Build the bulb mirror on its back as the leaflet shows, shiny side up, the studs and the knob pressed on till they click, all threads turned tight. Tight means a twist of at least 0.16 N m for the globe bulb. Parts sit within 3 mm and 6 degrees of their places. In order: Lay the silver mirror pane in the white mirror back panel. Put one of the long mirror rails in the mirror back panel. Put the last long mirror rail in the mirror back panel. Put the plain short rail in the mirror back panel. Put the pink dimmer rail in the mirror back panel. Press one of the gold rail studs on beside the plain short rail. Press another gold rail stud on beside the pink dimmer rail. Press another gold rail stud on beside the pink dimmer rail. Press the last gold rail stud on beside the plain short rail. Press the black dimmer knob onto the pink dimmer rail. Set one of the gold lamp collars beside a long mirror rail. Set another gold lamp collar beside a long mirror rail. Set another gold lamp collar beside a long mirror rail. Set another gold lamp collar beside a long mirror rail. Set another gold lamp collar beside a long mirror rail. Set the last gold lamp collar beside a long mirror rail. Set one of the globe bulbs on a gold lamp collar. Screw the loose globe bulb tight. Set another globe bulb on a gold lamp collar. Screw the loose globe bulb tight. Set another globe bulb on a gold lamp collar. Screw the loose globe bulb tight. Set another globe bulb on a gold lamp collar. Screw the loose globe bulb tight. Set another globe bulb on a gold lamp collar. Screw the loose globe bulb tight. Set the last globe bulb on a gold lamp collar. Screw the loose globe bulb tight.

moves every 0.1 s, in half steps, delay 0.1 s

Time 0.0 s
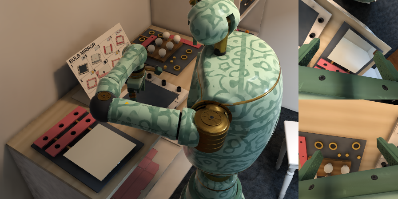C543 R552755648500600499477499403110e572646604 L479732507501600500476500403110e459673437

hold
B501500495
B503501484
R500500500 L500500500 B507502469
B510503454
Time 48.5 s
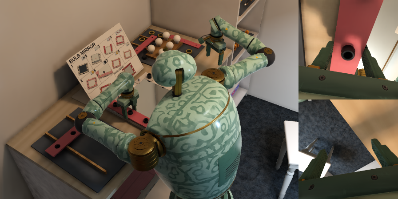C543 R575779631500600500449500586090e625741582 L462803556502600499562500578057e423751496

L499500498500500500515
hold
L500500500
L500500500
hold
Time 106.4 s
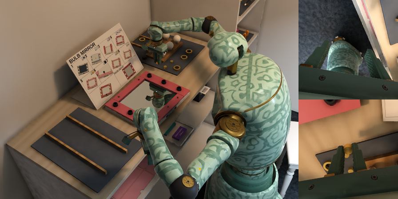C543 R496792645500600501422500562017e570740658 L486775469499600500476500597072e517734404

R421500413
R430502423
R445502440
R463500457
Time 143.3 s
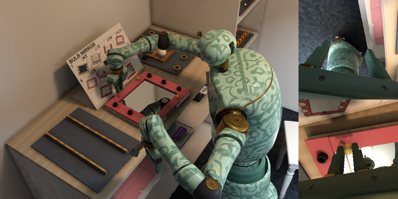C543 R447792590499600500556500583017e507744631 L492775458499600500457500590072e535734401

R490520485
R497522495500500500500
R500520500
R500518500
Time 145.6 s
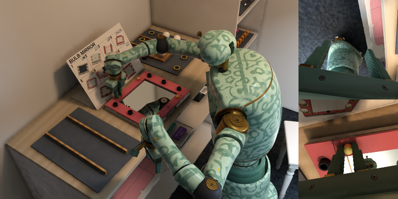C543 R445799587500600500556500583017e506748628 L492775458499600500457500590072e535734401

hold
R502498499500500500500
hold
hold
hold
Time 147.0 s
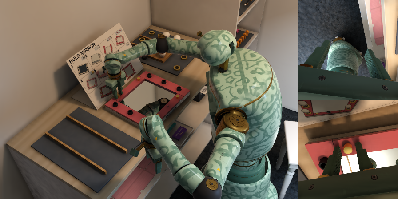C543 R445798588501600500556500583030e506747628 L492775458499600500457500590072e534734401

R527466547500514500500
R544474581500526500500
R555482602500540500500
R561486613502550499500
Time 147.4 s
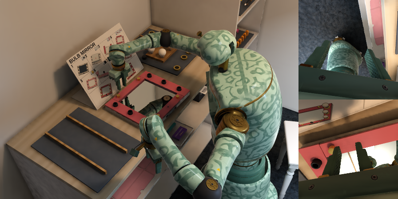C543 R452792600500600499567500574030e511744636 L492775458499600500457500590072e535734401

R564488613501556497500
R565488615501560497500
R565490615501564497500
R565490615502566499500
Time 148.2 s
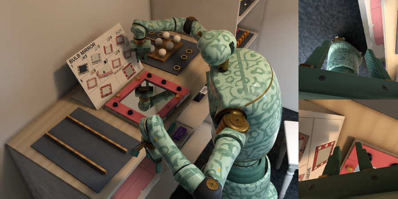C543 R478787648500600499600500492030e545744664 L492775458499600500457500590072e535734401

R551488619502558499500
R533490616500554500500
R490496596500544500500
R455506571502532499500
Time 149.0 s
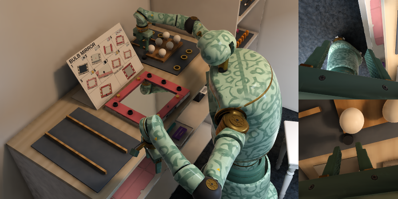C543 R479791681501600499581499441030e549744666 L492775458499600500457500590072e534734401

R499508498
hold
hold
R499512498501500502510
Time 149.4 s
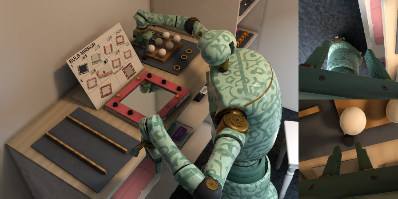C543 R478792680501600499581499442030e549745666 L492775458499600500457500590072e535734401

R498526497
R498538497
R501542497501500502500
R502542499
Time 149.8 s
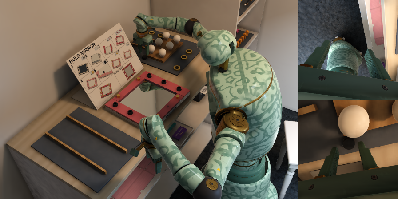C543 R478799680500600500581500442040e549747666 L492775458499600500457500590072e535734401

R502534499
R500522500
R500512500
hold
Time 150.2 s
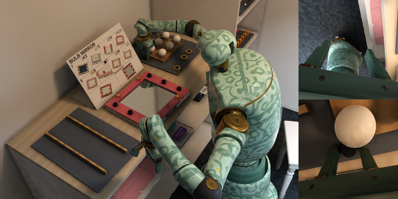C543 R478805680499600500581501442040e549750666 L492775458499600500457500590072e535734401

hold
hold
R500498500500500500460
hold
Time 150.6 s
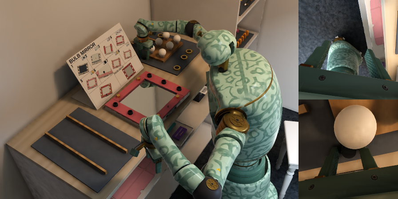C543 R478806680499600500581501442035e549750665 L492775458499600500457500590072e535734401

hold
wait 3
R503490498
R505474497
R520464480500496500500
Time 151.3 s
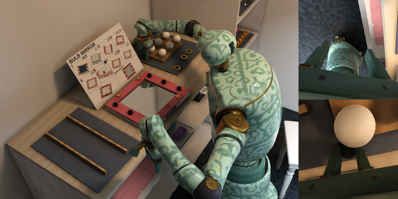C543 R478804679499600500581501442026e549750666 L492775458499600500457500590072e535734401

R547466454500488500500
R566472428500480500500
R568478405499472498500
R556482389498466497500
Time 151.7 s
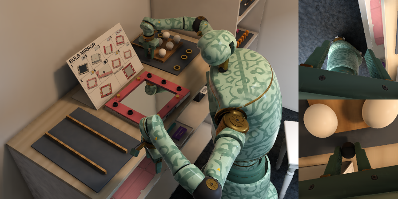C543 R488798668499600501587502451026e560746669 L492775458499600500457500590072e534734401

R537484379498462497500
R524486374499462498500
R515486370499460498500
R509484369497462499500
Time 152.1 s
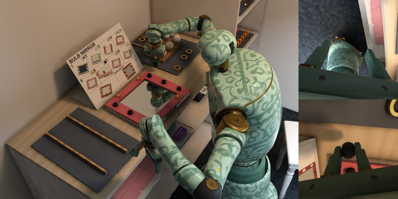C543 R496795643499600501597501476026e564745669 L492775458499600500457500590072e534734401

R503484370497466499500e434508485
R502486371499470498500
R501486370499476498500
R501484370497486499500
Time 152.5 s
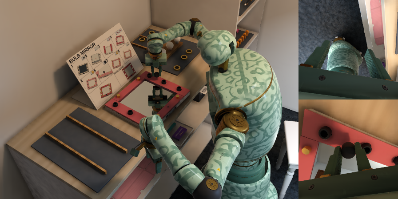C543 R497792616500600501600500499026e551747666 L492775458499600500457500590072e534734401

R501484370497494499500
R500486377
R500488391
R501490412
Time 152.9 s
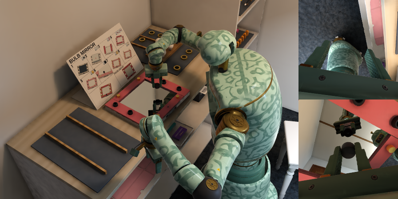C543 R497789589500600501600500504026e529750655 L492775458499600500457500590072e534734401

R501492438
R502494461
R501496478
R500498488500500500500
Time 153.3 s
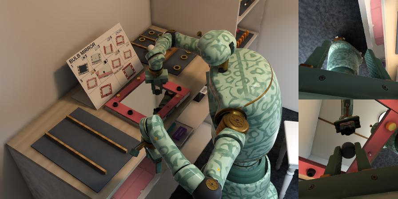C543 R497787578500600500600500504026e518751645 L492775458499600500457500590072e534734401

hold
R501500497
hold
hold
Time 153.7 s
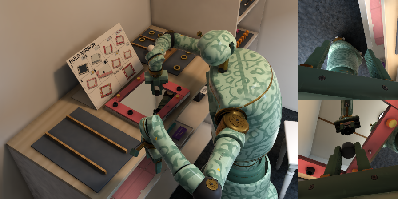C543 R497787576500600500600500504026e517751644 L492775458499600500457500590072e534734401

hold
R514500489
R529502475
R542504462
R549506457
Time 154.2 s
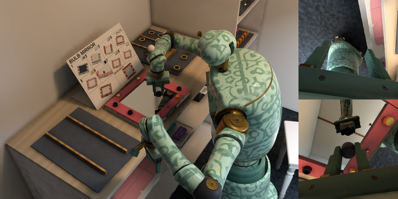C543 R500788574500600500600500504026e516751642 L492775458499600500457500590072e534734401

R546508461
R536510468
R522514482
R509516492
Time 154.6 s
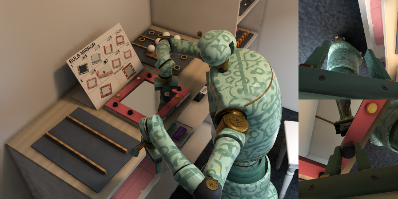C543 R509790566499600500600501504026e511755636 L492775458499600500457500590072e534734401

R503514498
R500514500
R501514502
R501514502
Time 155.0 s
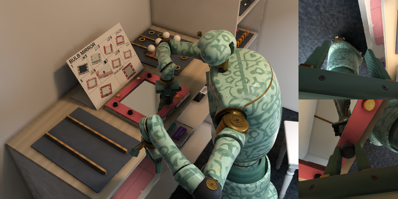C543 R510793565500600500600500504026e511757635 L492775458499600500457500590072e534734401

R500514500
R500514500
R500514500
R503514501
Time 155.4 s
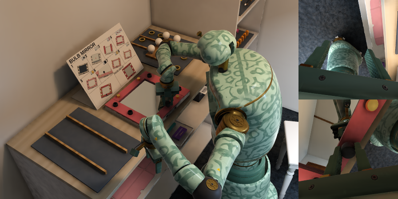C543 R510796565500600500600500504026e512759635 L492775458499600500457500590072e534734401

R503516501
R501518502
R500516500
R500516500
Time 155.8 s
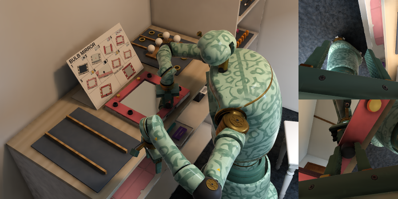C543 R510799565500600499600500504026e513761636 L492775458499600500457500590072e534734401

R500518500
R501516502
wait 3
R501510502
R501506502
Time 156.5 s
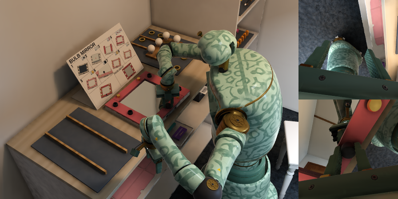C543 R510799565499600499600501504026e513761636 L492775458499600500457500590072e534734401

R501502502
R501498502
R501496502
hold
hold
R501498502500500500500
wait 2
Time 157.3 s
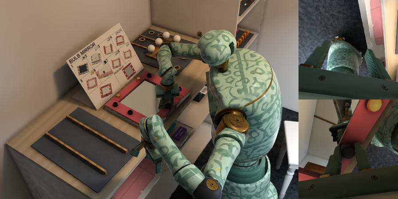C543 R510799565500600499600500504026e513761636 L492775458499600500457500590072e534734401

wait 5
R501498502500500500514
hold
R501496502502500499500
R500496500
hold
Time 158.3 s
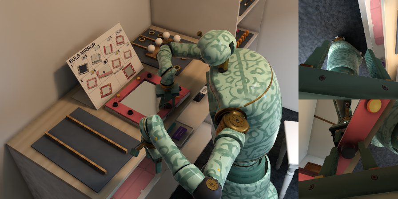C543 R510799565500600500600500504040e513761636 L492775458499600500457500590072e534734401

hold
R501494502
R501478502
R497464511
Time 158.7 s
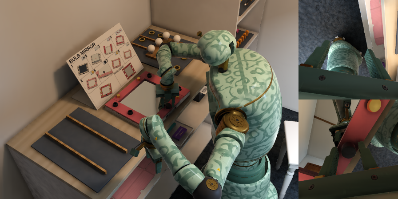C543 R510799565500600500600500504040e513760635 L492775458499600500457500590072e534734401

R490466544
R484476583
R483488612
R491496624
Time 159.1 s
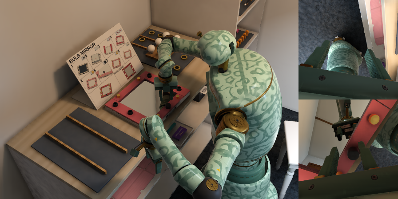C543 R508792574500600500600500504040e518755644 L492775458499600500457500590072e534734401

R507500628500500500500
R522500625
R533500623
R542502623
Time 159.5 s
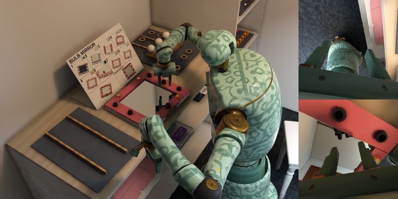C543 R508792601500600500600500504040e543750663 L492775458499600500457500590072e535734401

R548502621
R551500619
R555498617
R555500617e628456486
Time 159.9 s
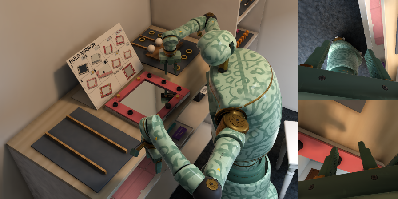C543 R517793626500600500600500504040e575741670 L492775458499600500457500590072e535734401

R555500617
R555500617503500501500
R556500616
R555500617
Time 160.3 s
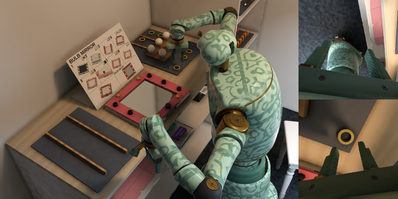C543 R529793651500600500600500504040e599732666 L492775458499600500457500590072e535734401

R555500617e546484476
R553500611e532492482
R546500599
R540500581
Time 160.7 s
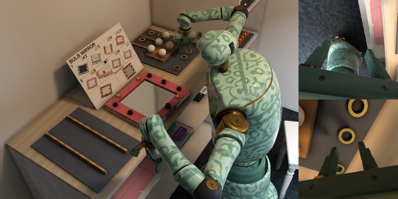C543 R540793676500600500600500504040e610728661 L492775458499600500457500590072e534735401

R527500558
R516500537
R509500522
R507500515
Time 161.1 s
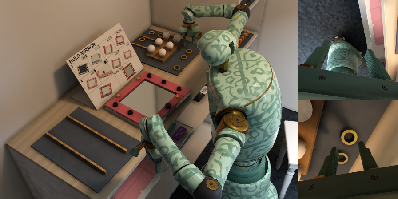C543 R546793689501600500600499504040e611726660 L492775458499600500457500590072e534734401

hold
hold
R500502500500500500512
R498514497
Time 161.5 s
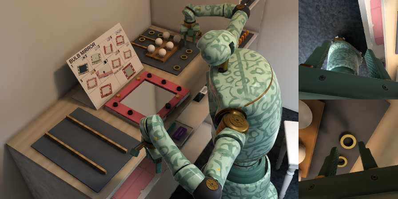C543 R547793691501600501600499504040e611726660 L492775458499600500457500590072e534734401

R498526494499500503500
R500538493
R501544494e500520504
R501540497
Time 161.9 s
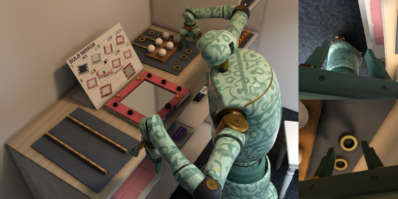C543 R547798690500600500600500504052e611727660 L492775458499600500457500590072e534734401

R500534500
R500524500
R500514500
hold
